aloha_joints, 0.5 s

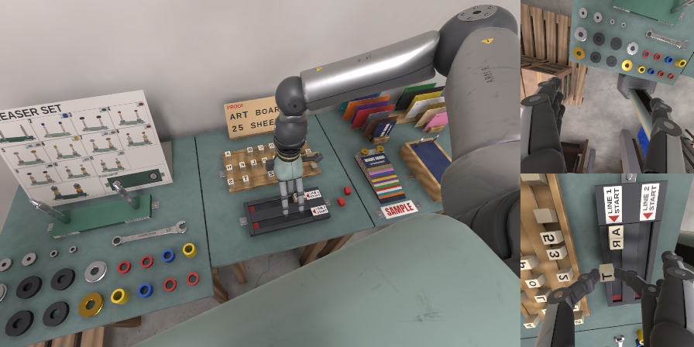R joints 95 47 -118 114 -68 -3 -15, 428 -240 892, -8 1 -100, -98 16 8, 17, tips 0 -18 145, 23 84 143, 0 16 146, -23 83 142. L joints 11 129 -4 127 -71 35 -143, 346 444 1177, 0 0 -100, 0 -100 0, 126, tips 0 76 145, 23 -74 147, 0 -74 147, -23 -74 147. Torso joints 797. Base. Head -23 56. Camera 119 -28 1512, 51 -22 -83, -39 -92 0
[0.197, 2.249, -0.078, 2.214, -1.247, 0.613, -2.494, 1.00, 0.000, 0.076, 0.145, 0.023, -0.074, 0.147, 0.000, -0.074, 0.147, -0.023, -0.074, 0.147, 1.650, 0.816, -2.055, 1.993, -1.181, -0.049, -0.268, 0.13, 0.000, -0.018, 0.145, 0.023, 0.084, 0.143, 0.000, 0.016, 0.146, -0.023, 0.083, 0.142, 0.797, 0.000, 0.000, 0.000, -0.402, 0.978]

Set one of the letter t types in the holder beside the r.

[0.195, 2.249, -0.077, 2.214, -1.246, 0.612, -2.493, 1.00, 0.000, 0.076, 0.145, 0.023, -0.074, 0.147, 0.000, -0.074, 0.147, -0.023, -0.074, 0.147, 1.646, 0.885, -2.068, 2.069, -1.185, -0.086, -0.268, 0.01, 0.000, -0.007, 0.141, 0.023, 0.081, 0.144, 0.000, 0.000, 0.140, -0.023, 0.078, 0.145, 0.797, 0.000, 0.000, 0.000, -0.400, 0.977]
